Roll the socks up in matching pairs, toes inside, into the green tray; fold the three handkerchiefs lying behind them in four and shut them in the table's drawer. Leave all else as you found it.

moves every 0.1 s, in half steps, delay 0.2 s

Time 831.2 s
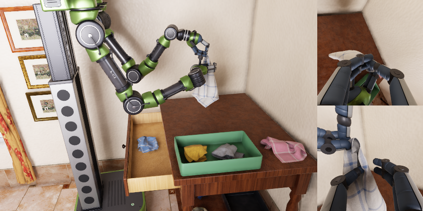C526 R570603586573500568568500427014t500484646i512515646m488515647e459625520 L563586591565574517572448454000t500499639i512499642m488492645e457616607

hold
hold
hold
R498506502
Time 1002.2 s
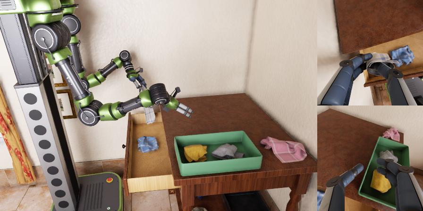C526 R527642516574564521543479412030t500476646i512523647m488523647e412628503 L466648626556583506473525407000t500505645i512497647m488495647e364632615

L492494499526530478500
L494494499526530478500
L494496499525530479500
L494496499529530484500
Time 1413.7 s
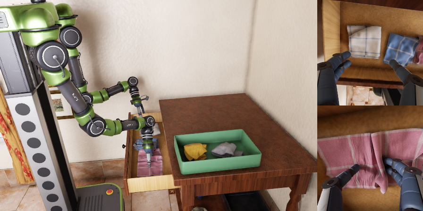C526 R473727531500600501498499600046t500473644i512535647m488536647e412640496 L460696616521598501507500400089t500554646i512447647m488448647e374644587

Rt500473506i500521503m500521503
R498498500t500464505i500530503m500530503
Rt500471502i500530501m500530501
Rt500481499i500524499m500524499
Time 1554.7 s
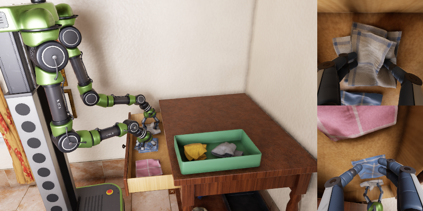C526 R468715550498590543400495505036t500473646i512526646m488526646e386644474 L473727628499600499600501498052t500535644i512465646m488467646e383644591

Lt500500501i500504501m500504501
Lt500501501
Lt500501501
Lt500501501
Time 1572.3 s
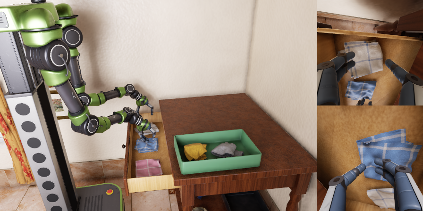C526 R474718574529595506404529507020t500481645i512518647m488518647e402641501 L465707639518598501598482507069t500544645i512457647m488458647e370644584

R503524509491500493500
R500524502
R498524500
R498520500
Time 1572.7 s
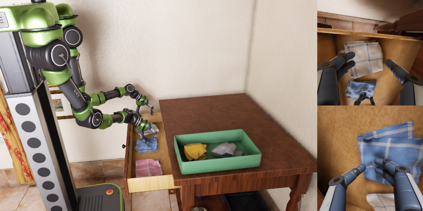C526 R475722578535594499406535505020t500481645i512518647m488518647e405637509 L465707639517598501598482507069t500544645i512457647m488458647e370644584

R498514500
R498508498
hold
hold
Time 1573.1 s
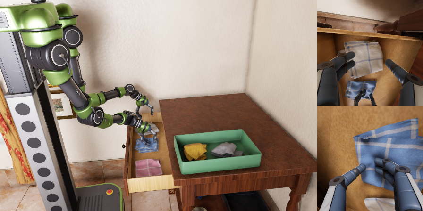C526 R475725578535594498407535504020t500481645i512518647m488518647e406636512 L465707639518598501598482507069t500544645i512457647m488458647e370644584

hold
R500500498
R500502498
R500504500
hold
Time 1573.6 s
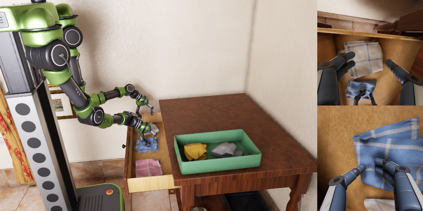C526 R475726578535594498407535504020t500481645i512518647m488518647e407636512 L465707639518598501598482507069t500544645i512457647m488458647e370644584

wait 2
R501500496i500501500
R503500496
R505500495
R507500495m500501500
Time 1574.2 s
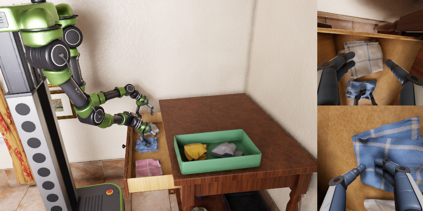C526 R475726578535594498407535504019t500481645i512517646m488517646e407636513 L465707639518598501598482507069t500544645i512457647m488458647e370644584

R511498494i500501501m500502501
R513498492
R515496492
R516496490i500501500
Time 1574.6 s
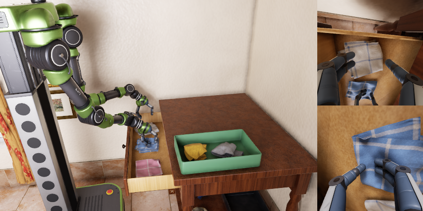C526 R476726577535594498407535504019t500481645i512518646m488517646e407636513 L465707639518598501598482507069t500544645i512457647m488458647e370644584

R518496491i500501500
R517496493
R517496493
R515496492i500499500
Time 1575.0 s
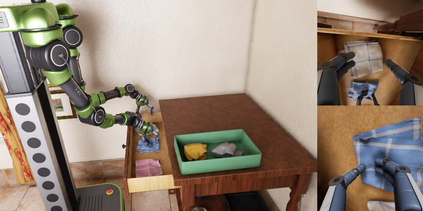C526 R479726576535594498406535504020t500481645i512519647m488519647e408636512 L465707639518598501598482507069t500544645i512457647m488458647e370644584

R515496492m500499500
R513496492
R513498494
R509500495
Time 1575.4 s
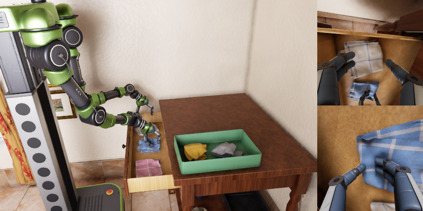C526 R481725575535594498407535504020t500481645i512518647m488519647e409636512 L465707639518598501598482507069t500544645i512457647m488458647e370644584

R507500497
hold
hold
hold
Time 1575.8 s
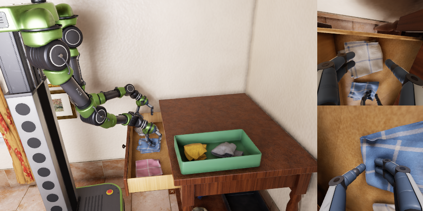C526 R483725575535594498407535504020t500481645i512518647m488518647e410635512 L465707639518598501598482507069t500544645i512457647m488458647e370644584

R500500498
R498502498
R498504498
hold
R500502498
R505500497m500501500
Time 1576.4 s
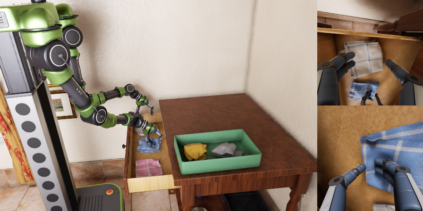C526 R484726575535594498407535504020t500481645i512518647m488518647e410635512 L465707639518598501598482507069t500544645i512457647m488458647e370644584

R509500495
R511500494i500501500
R511500494
R511500494
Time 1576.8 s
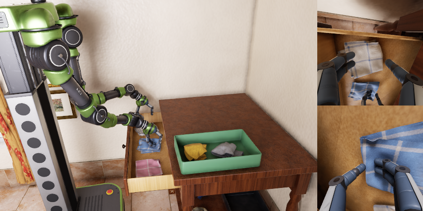C526 R484726574535594498407535504019t500481645i512517647m488517647e411635513 L465707639518598501598482507069t500544645i512457647m488458647e370644584

R509500493m500502500
R509500495
hold
hold
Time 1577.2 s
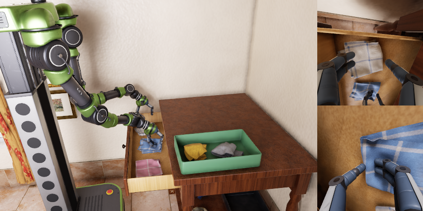C526 R486726574535594498406535504019t500481645i512518646m488518646e411635513 L465707639518598501598482507069t500544645i512457647m488458647e370644584

hold
Ri500502501
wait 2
R498496498
R496490497m500501501
R492484499
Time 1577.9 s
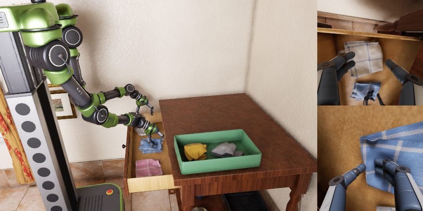C526 R487726573535594498406535504020t500481645i512518646m488518646e412634513 L465707639518598501598482507069t500544645i512457647m488458647e370644584

R490480498500502498500i500501500
R488476498i500499500m500499500
R486474496t500495500i500503499m500503499
R484472496504500501500i500504499m500504499
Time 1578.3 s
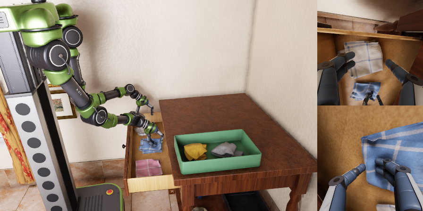C526 R486724573535593498407536505021t500481645i512519647m488519647e411635511 L465707639517598501598482507069t500544645i512457647m488458647e370644584

R483470493508500503500i500504500m500504500
R480470487509500507500t500498500
R479468481511500508500
R478470474513500510500
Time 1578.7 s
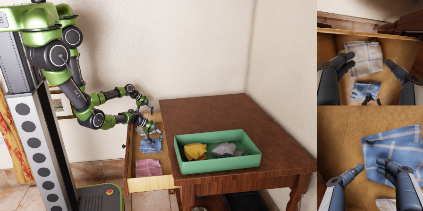C526 R484720573535594500406535506029t500477645i512522646m488522646e408638507 L465707639518598501598482507069t500544645i512457647m488458647e370644584

R478472470513500510500
R477472466513500510500
R477474464513500510500
R478476460513500510500
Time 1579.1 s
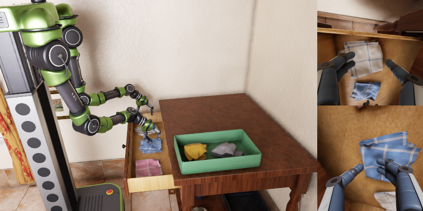C526 R480716570530595506405529508030t500476645i512523647m488523647e403641499 L465707639518598501598482507069t500544645i512457647m488458647e370644584

R480478460513500510500
R482482459513500510500
R482486457513500510500t500496500i500504500m500504500
R484490457513500510500t500487500i500513500m500513500
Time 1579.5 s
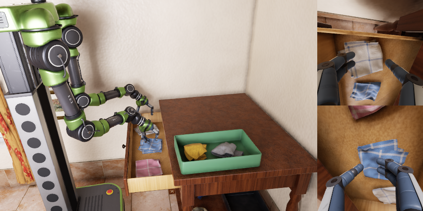C526 R477712564525596512403524510030t500476645i512523647m488523647e399643491 L465707639518598501598482507069t500544645i512457647m488458647e370644584

R488494462513500510500t500486500i500515500m500515500
R492496472t500489500m500511500
hold
R497498493
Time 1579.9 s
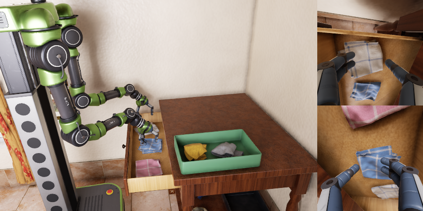C526 R475711558519596518402518511053t500464645i512534647m488534647e395644483 L465707639518598501598482507069t500544645i512457647m488458647e370644584

hold
hold
R494500501498502502500t500504500i500496500m500496500
R490500502495506503500t500505500i500495500m500495500
R483500505493512505500t500505500i500495500m500495500
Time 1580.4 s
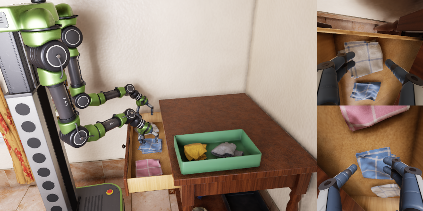C526 R474711557518596520402516511060t500461645i512538647m488537647e393644482 L465707639518598501598482507069t500544645i512457647m488458647e370644584

R477502507491518509500t500505500i500495500m500495500
R474504508488522510500t500505500i500495500m500495500
R474506510486524510500t500508499i500493499m500493499
R474508510484524510500t500502500i500497500m500498500
